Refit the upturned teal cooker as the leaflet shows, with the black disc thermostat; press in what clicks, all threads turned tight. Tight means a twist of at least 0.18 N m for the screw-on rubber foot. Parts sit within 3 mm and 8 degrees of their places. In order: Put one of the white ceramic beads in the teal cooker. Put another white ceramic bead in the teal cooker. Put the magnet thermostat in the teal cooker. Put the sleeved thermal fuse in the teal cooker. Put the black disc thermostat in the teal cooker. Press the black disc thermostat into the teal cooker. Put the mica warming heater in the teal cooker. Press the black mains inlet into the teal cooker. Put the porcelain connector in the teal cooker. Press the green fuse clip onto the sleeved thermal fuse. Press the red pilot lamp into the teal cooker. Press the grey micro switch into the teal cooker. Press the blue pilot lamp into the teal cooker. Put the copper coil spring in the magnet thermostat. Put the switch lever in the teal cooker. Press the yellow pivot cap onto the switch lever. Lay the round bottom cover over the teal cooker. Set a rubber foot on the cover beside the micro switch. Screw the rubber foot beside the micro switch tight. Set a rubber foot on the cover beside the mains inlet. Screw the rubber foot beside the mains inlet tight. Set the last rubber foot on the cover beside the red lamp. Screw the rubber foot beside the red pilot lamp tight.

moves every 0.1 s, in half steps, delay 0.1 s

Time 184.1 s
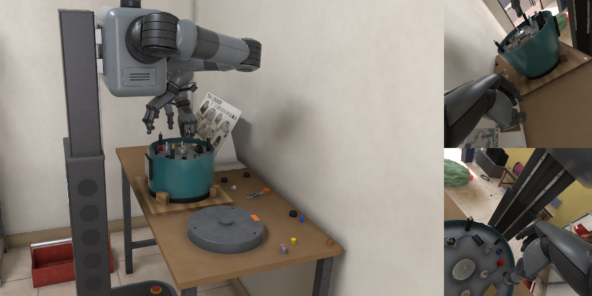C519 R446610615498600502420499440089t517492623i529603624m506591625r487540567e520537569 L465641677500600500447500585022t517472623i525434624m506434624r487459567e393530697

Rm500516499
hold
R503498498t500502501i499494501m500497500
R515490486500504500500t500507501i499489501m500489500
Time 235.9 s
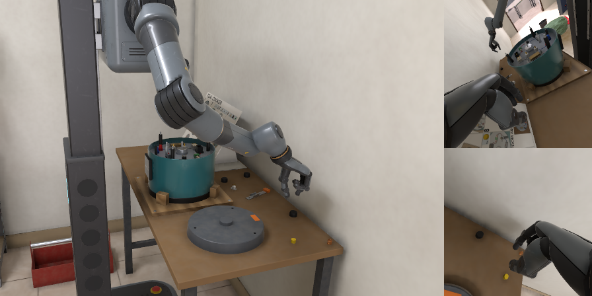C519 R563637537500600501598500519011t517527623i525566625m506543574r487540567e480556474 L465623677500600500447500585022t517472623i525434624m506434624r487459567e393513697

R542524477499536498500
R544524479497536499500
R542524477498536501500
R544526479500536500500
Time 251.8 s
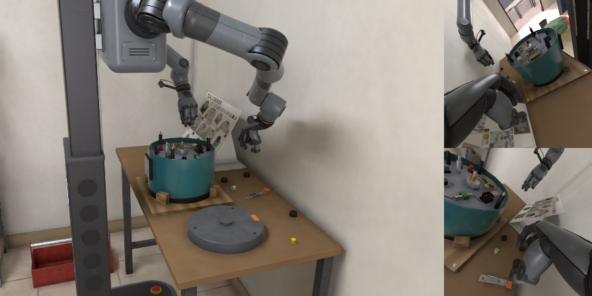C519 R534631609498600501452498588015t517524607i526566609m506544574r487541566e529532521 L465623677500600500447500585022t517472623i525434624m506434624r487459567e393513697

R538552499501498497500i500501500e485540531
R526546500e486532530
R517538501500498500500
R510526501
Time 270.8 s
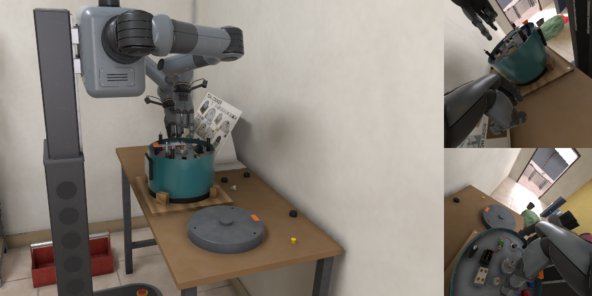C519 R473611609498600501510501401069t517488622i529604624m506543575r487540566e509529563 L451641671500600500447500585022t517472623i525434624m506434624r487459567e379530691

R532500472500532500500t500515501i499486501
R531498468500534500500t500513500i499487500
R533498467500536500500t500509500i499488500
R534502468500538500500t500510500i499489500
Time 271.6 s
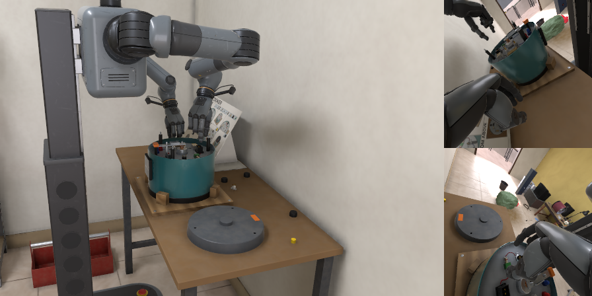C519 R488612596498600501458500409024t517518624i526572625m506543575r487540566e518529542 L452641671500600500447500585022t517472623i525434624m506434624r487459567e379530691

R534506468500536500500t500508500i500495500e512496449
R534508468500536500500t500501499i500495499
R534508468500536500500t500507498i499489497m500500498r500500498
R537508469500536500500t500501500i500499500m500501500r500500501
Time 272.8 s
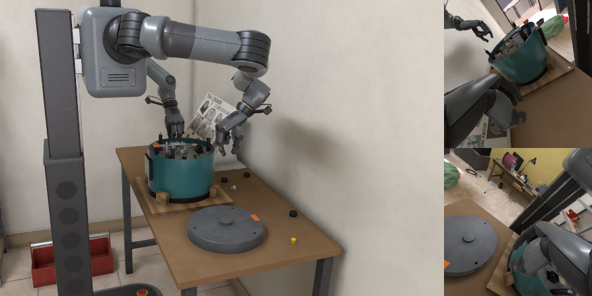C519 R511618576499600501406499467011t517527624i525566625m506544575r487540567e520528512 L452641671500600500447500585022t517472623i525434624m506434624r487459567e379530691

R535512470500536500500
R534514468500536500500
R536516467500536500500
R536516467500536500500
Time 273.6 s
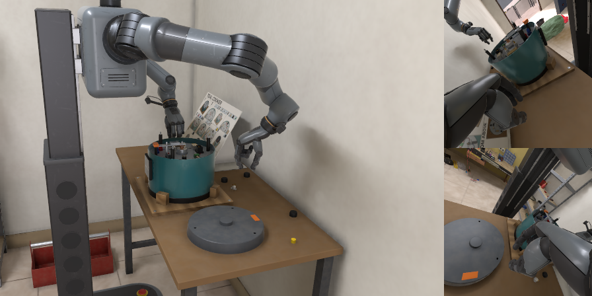C519 R528625561498600500403498526011t517527624i525565625m506544575r487540567e515530495 L452641671500600500447500585022t517472623i525434624m506434624r487459567e379530691

R535518470502536499500
R535518470500536500500
R534520468500536500500
R534522468499536498500
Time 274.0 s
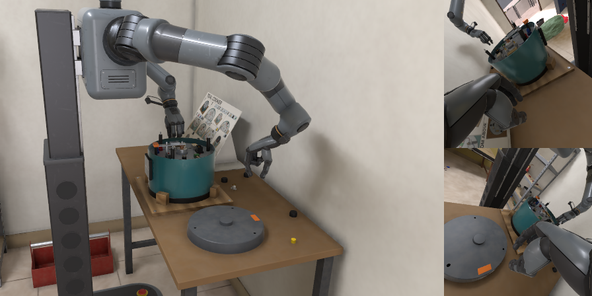C519 R535629555498600500413498548011t517527624i525565625m506544575r487540567e514530491 L452641671500600500447500585022t517472623i525434624m506434624r487459567e379530691

R536520467499536498500
R536522467500536500500
R534524468500536500500e493508490
R535524470502536499500e495508492
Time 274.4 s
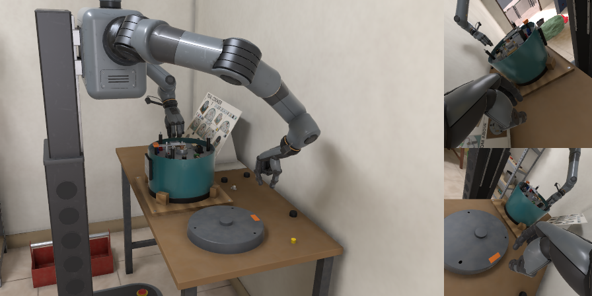C519 R543634547498600500432499573011t517527624i525565625m506544575r487540567e511533486 L452641671500600500447500585022t517472623i525434624m506434624r487459567e379530691

R535524470502536499500e491508489
R535526470500536500500 L500500500
R535528470499536498500
R534532468499536498500
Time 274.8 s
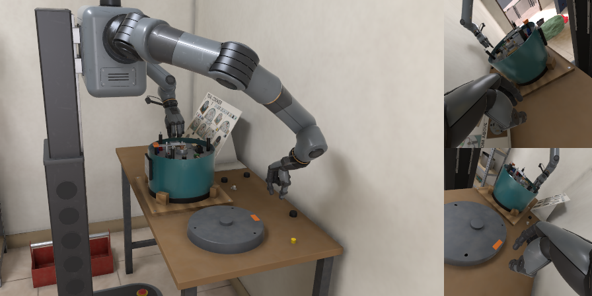C519 R551640540498600500455499589011t517527624i525565625m506544575r487540567e510536485 L452641671500600500447500585022t517472623i525434624m506434624r487459567e379530691

R536530467500536500500
R534534468502536499500
R535538470501536497500
R535540473499534498500
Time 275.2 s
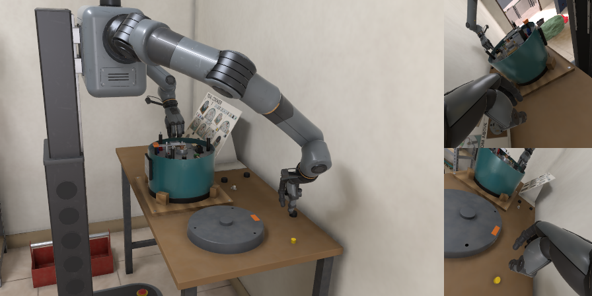C519 R559648533499600501481499598011t517527624i525566625m506544575r487540567e508541485 L452641671500600500447500585022t517472623i525434624m506434624r487459567e379530691

R530544473500530500500
R525542479500524500500
R516538485499518498500
R509522492499510498500
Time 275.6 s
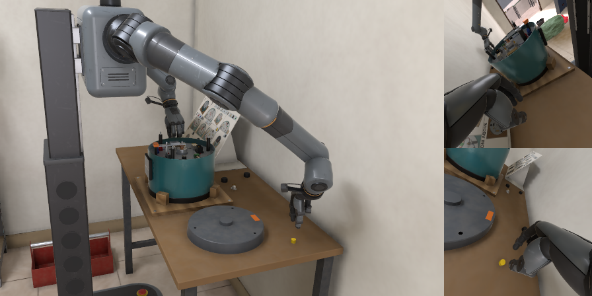C519 R565656528498600501501499600011t517527624i525566625m506544575r487540567e508547487 L452641671500600500447500585022t517472623i525434624m506434624r487459567e379530691

hold
hold
hold
hold
hold
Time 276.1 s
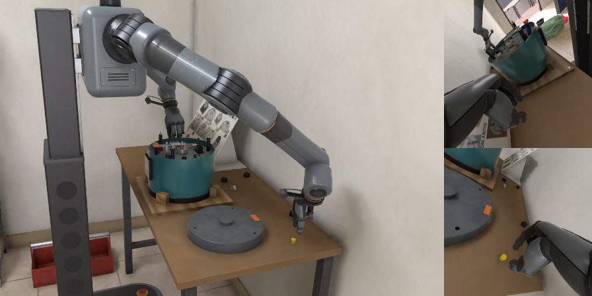C519 R566659527499600500506500600011t517527624i525566625m506544575r487540567e507550489 L452641671500600500447500585022t517472623i525434624m506434624r487459567e379530691

R503500501
hold
R501498502
hold
hold
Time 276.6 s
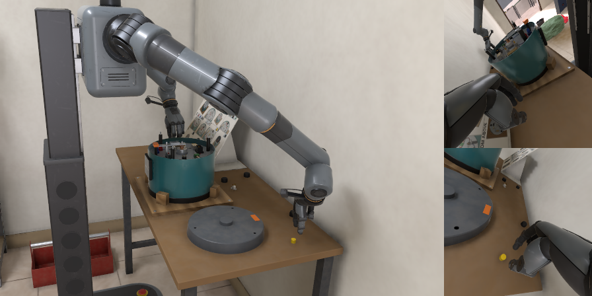C519 R566659527499600500506500600011t517527624i525566625m506544575r487540567e507550489 L452641671500600500447500585022t517472623i525434624m506434624r487459567e379530691

hold
Re496510493
R498500501e487516487
Re484520486
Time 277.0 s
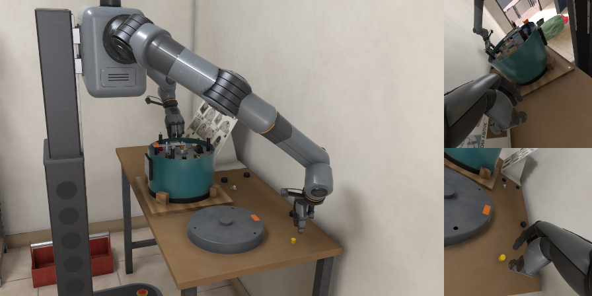C519 R566659527499600500505500600011t517527624i525566625m506544575r487540567e506551487 L452641671500600500447500585022t517472623i525434624m506434624r487459567e379530691

Re482524488
R498502501e482526490
Re480526491
Re484524494
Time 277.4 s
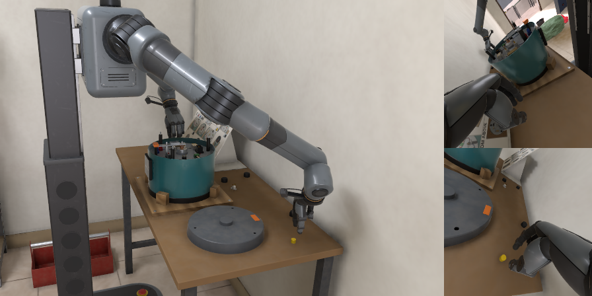C519 R566659527499600500506500600011t517527624i525566625m506544575r487540567e502557485 L452641671500600500447500585022t517472623i525434624m506434624r487459567e379530691

hold
hold
R501500502502500499500
hold
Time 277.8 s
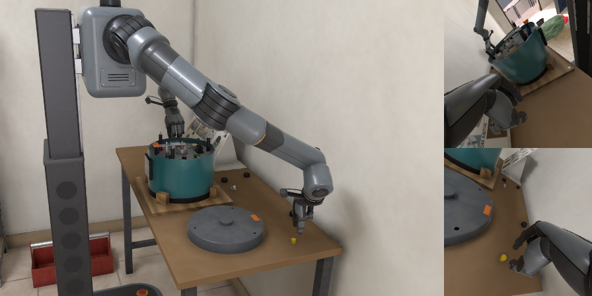C519 R566659527499600500506500600011t517527624i525566625m506544575r487540567e501558485 L452641671500600500447500585022t517472623i525434624m506434624r487459567e379530691

hold
R496512500
R491526501
R489534502
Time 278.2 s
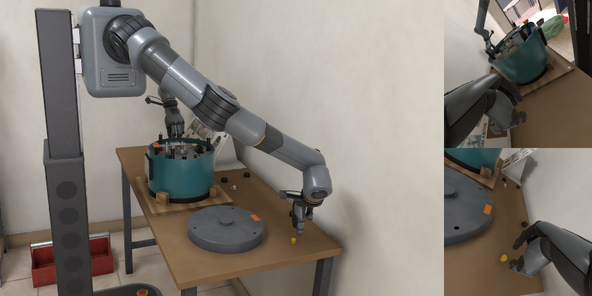C519 R565662527499600501506499600011t517527624i525566625m506544575r487540567e500560486 L452641671500600500447500585022t517472623i525434624m506434624r487459567e379530691

R491536501
R496534500
R498526501
R500514500
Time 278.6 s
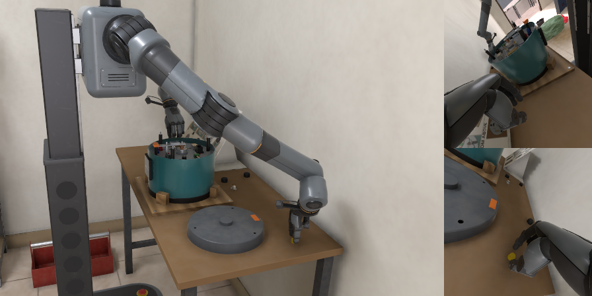C519 R564669527499600501506499600011t517527624i525566625m506544575r487540567e500565491 L452641671500600500447500585022t517472623i525434624m506434624r487459567e379530691

R500508500
hold
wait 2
Rt500507500i500494500
hold
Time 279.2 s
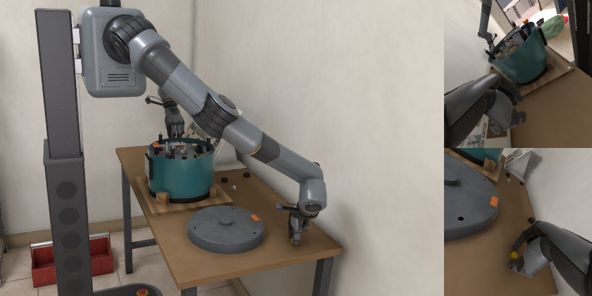C519 R564670527499600501506499600011t517527624i525565625m506544575r487540567e500565492 L452641671500600500447500585022t517472623i525434624m506434624r487459567e379530691

Rt500507500i500494500
Rt500506500i500494500
Rt500504499i500496499
Rt501508497i500492497m500500498r500500498
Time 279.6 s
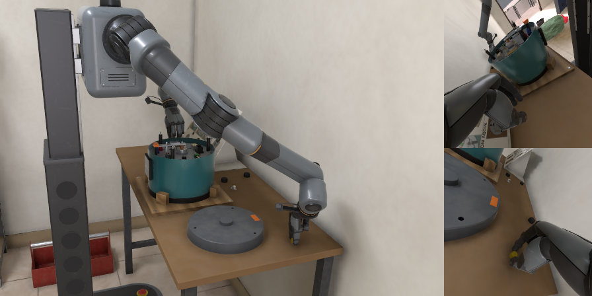C519 R564670527499600501506499600002t517533625i525560626m506544575r487540567e500565492 L452641671500600500447500585022t517472623i525434624m506434624r487459567e379530691

Rt502512495i499488495m500500497r500500497
Rt502513496m500500497r500500497
Rt503513496i499488495m500500497r500500497
Rm500500497r500500497
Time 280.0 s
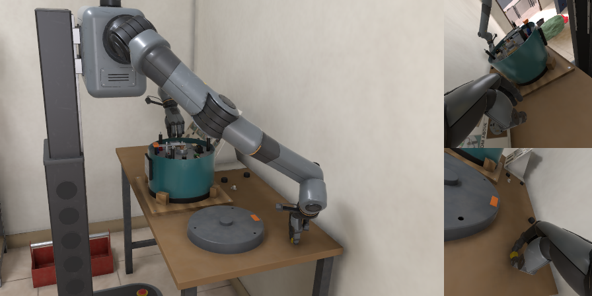C519 R564670527499600501506499600000t515534623i525558625m506544572r487540563e500565492 L452641671500600500447500585022t517472623i525434624m506434624r487459567e379530691

Rm500500497r500500497
Ri499488496m500500497r500500497
hold
R500496500m500500497r500501497 L500496500
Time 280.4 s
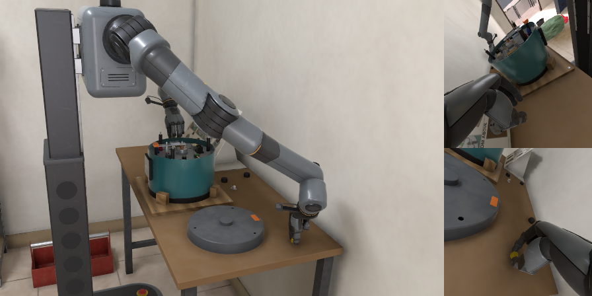C519 R564670527499600501506499600000t515534623i525558625m506544568r487540560e500565492 L452641671500600500447500585022t517472623i525434624m506434624r487459567e379530691

R500484500e501482502 L500484500e500484500
R499466498m500500497e502466503 L500466500e500466500
R500452500t505512496m500501498r500501499e500454500 L500454500e500454500
R497450499e500452493 L497450499e500450500
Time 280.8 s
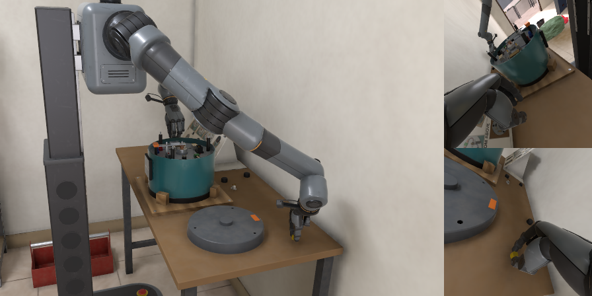C519 R564666527499600501506499600000t515534623i525558625m506544565r487541557e501561492 L452636671500600500447500585022t517472623i525434624m506434624r487459567e379526691

R500448500e501452490 L499448498e500448500
R500456500e500458496 L500456500e500456500
R498466501e500464507 L501466502e500466500
R500480500e501476516 L500480500e500480500
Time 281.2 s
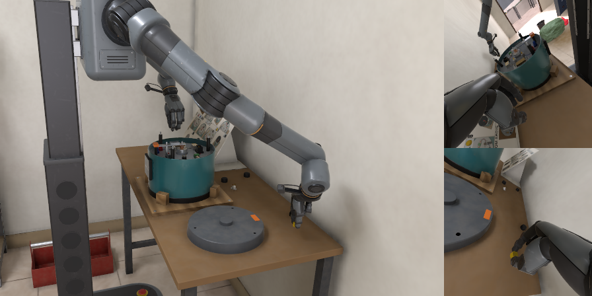C519 R564654527499600501506499600001t516534623i525559625m506545564r487542557e500549491 L452625671500600500447500585022t517472623i525434624m506434624r487459567e379513691

R500494500e503492512 L500494500
Re501500502
hold
hold
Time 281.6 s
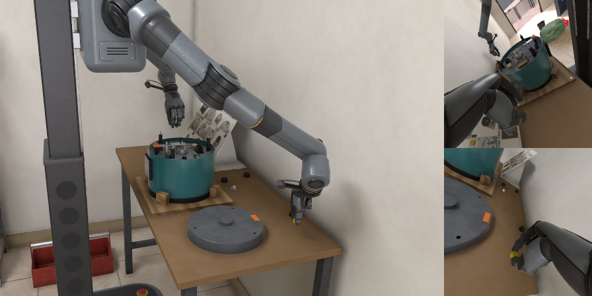C519 R564653527499600501506499600001t516534623i525559625m506545564r487542557e501548493 L452623671500600500447500585022t517472623i525434624m506434624r487459567e379513691

hold
R498482511
R492466524
R485454543
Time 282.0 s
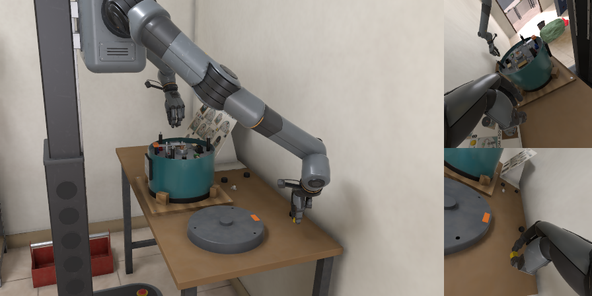C519 R564650529499600501506499600001t516534623i525559625m506545564r487542557e500545489 L452623671500600500447500585022t517472623i525434624m506434624r487459567e379513691

R477448560501502502500
R474444574
R473448580500502500500e512460482
R470452582500502500500e516462492
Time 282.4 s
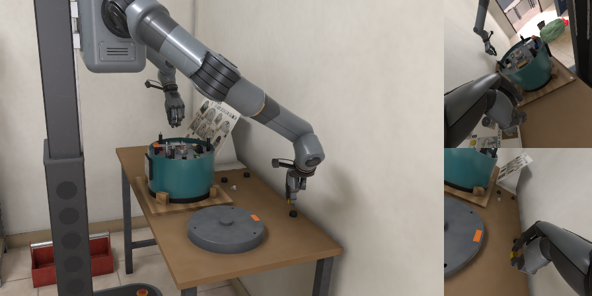C519 R559639543499600501507499600001t516534623i525559625m506545564r487542557e501537482 L452623671500600500447500585022t517472623i525434624m506434624r487459567e379513691

R467456581e517470501
R463458583501502502500
R461460583
R456462579500502500500
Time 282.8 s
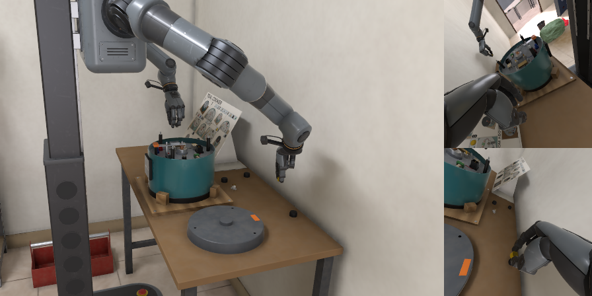C519 R552629561499600501508499600001t516534623i525559625m506545564r487542557e504531483 L452623671500600500447500585022t517472623i525434624m506434624r487459567e379513691

R450464580
R444466575
R438468569501502502500
R431468566503504501500t505512497i499487495r500501500
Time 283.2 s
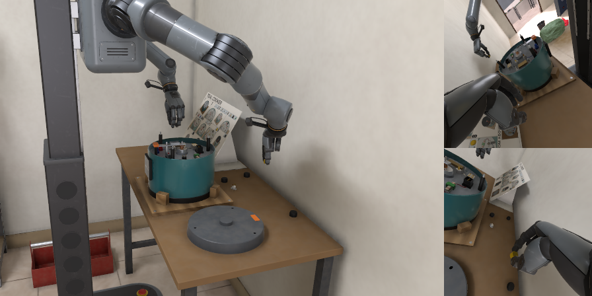C519 R540621578499600500509500600001t516534623i525559625m506545564r487542557e506531485 L452623671500600500447500585022t517472623i525434624m506434624r487459567e379513691

R425472561
R421474554500502500500
R416476547500502500500
R414478539500502500500
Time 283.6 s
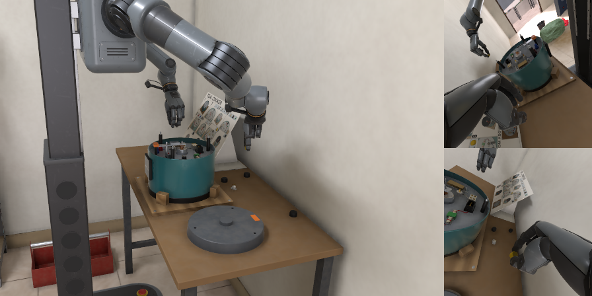C519 R524614592499600501511499599001t517534624i525558625m506545564r486543557e503538486 L452623671500600500447500585022t517472623i525434624m506434624r487459567e379513691

R410480534
R406482528500502500500
R404484521
R402486518
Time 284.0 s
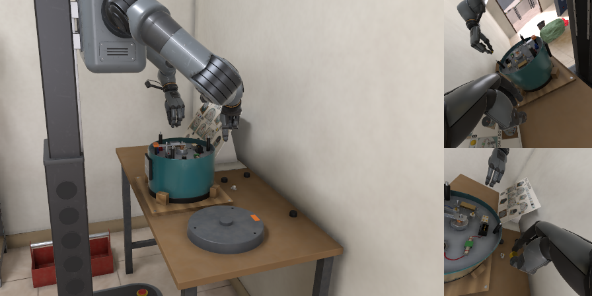C519 R504610599499600501513499599001t517534624i525558625m506545564r486543557e498547487 L452623671500600500447500585022t517472623i525434624m506434624r487459567e379513691

R402490514
R401492509500502500500
R400494508e467542512
R402498506
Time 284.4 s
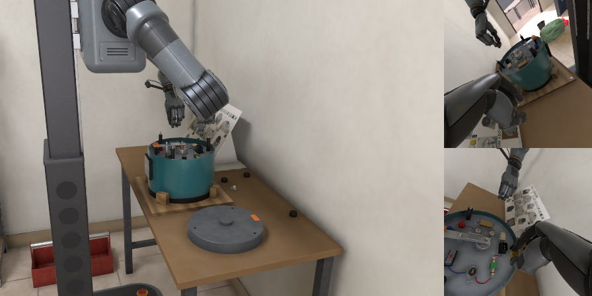C519 R485608601499600501514499599001t517534624i525558625m506545564r486543557e493554488 L452623671500600500447500585022t517472623i525434624m506434624r487459567e379513691

R402506504
R411516503
R423524502500502500500
R448532500
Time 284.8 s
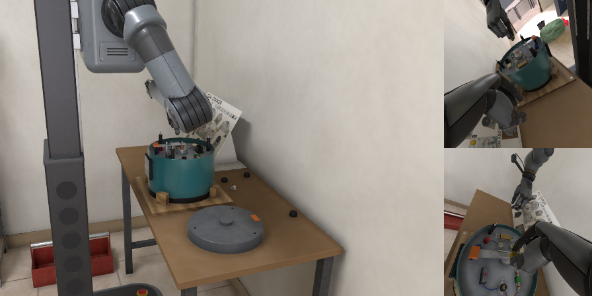C519 R464609603499600501514499599002t517534624i525558625m506545564r486543557e484563491 L452623671500600500447500585022t517472623i525434624m506434624r487459567e379513691

R471532500
R488520500
hold
hold
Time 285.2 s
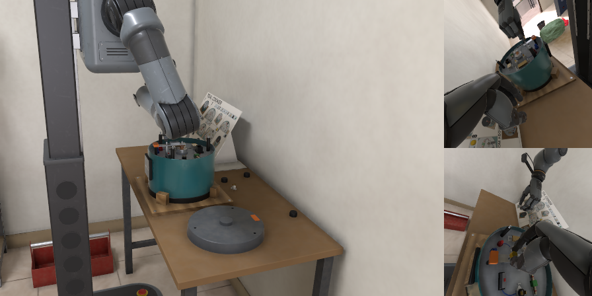C519 R456615603499600501515499599002t517534624i525558625m506545564r486543557e478568492 L452623671500600500447500585022t517472623i525434624m506434624r487459567e379513691

Rt503513497
hold
R502504499503500498500
R505506497505500497500
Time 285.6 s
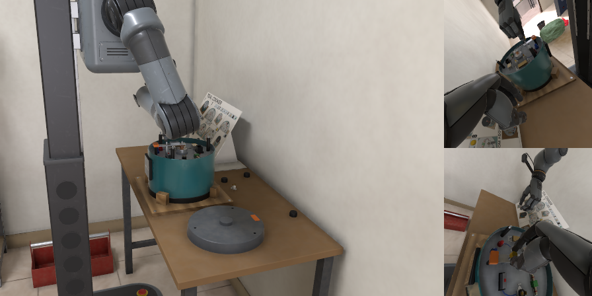C519 R456615603499600501515499599001t517534624i525558625m506545564r486543557e478568492 L452623671500600500447500585022t517472623i525434624m506434624r487459567e379513691

R503508498
R502508499
R500506500
R500506500
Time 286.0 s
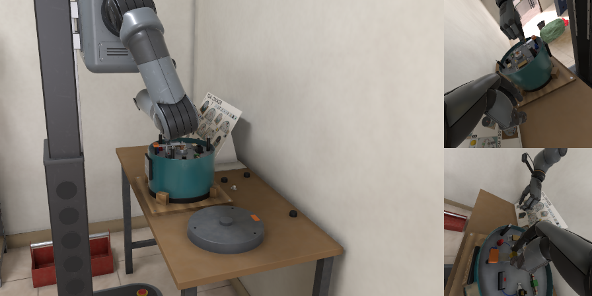C519 R457616603500600503515497599001t517534624i525558625m506545564r486543557e477567491 L452623671500600500447500585022t517472623i525434624m506434624r487459567e379513691

R500506500
R500504500
hold
hold
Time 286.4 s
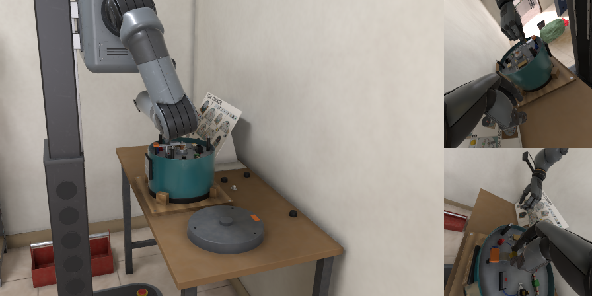C519 R457617603500600503515497599001t517534624i525558625m506545564r486543557e477567491 L452623671500600500447500585022t517472623i525434624m506434624r487459567e379513691

R500504500
R500506500
R500504500
R500504500t502510497i499490496
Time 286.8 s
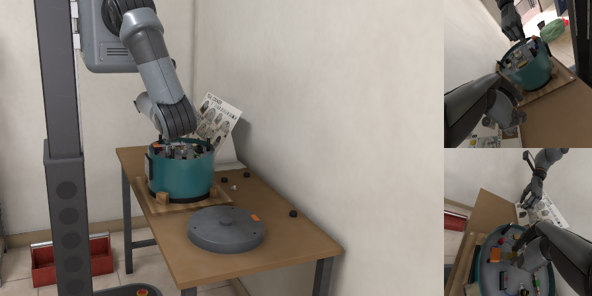C519 R457618603500600503515497599001t517534624i525558625m506545564r486543557e476568491 L452623671500600500447500585022t517472623i525434624m506434624r487459567e379513691

Rt501503499i500497499
Rt500499500i500501500
Ri500501500
Rt500498500i500502500
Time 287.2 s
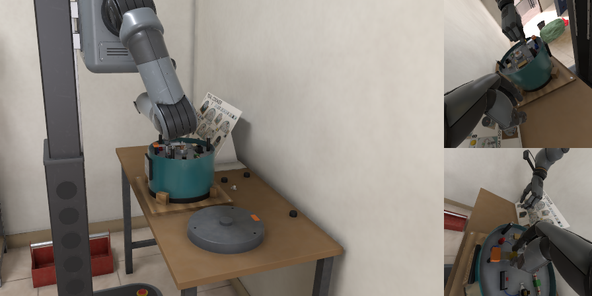C519 R457619603500600503515497599004t516532624i525560625m506545564r486543557e476568491 L452623671500600500447500585022t517472623i525434624m506434624r487459567e379513691

Rt501498500i500502500
Rt501496500i500504500
Ri500502500m500499502r500499502
Rt500499500m500500506r500498506
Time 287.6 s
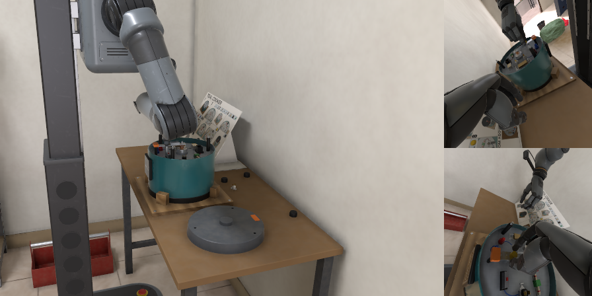C519 R457619603500600503515497599009t517528624i525563625m506544564r486543557e476568491 L452623671500600500447500585022t517472623i525434624m506434624r487459567e379513691

Rt500501499m500499507r500497507
R500496500m500500507r500499506
R500482500m500500505r500500504e510496501
R499468506e514496507
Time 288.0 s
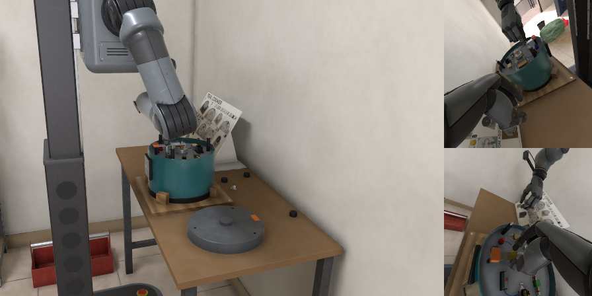C519 R457618603500600503515497599008t517529624i525563625m506544572r487540564e476568491 L452623671500600500447500585022t517472623i525434624m506434624r487459567e379513691

R496466517498500501500m500500502r500500502
R497470525497500502500
R498484518497500502500
hold
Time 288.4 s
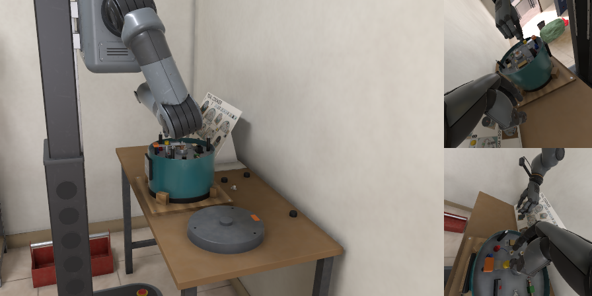C519 R456611607499600502515498599008t517529623i525563625m506544575r487541567e479568495 L452623671500600500447500585022t517472623i525434624m506434624r487459567e379513691

R500500500
hold
R502504499
R506530501
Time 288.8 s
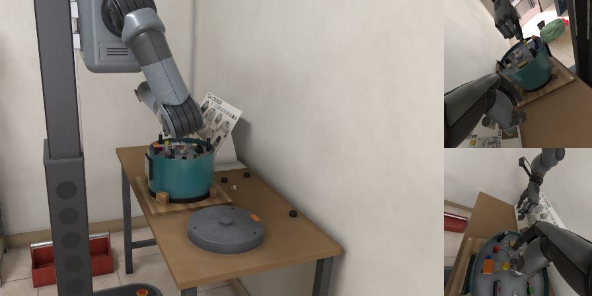C519 R456611607499600501515499599008t517529623i525563625m506544575r487541567e479568497 L452623671500600500447500585022t517472623i525434624m506434624r487459567e379513691

R508554502
R504540500
Rt500502500
R501510497
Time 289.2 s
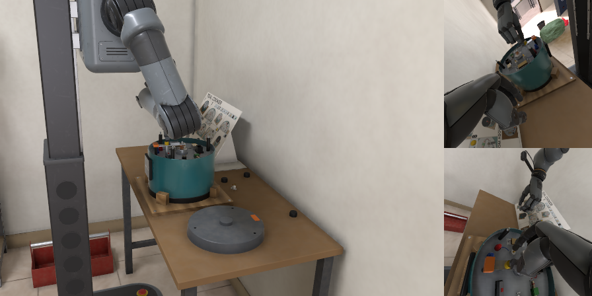C519 R457616607499600502515499599007t517530623i525563625m506544575r487541567e479569496 L451623671500600500447500585022t517472623i525434624m506434624r487459567e379513691

R498498497
R497496492t500499501
R497496485
R499500479
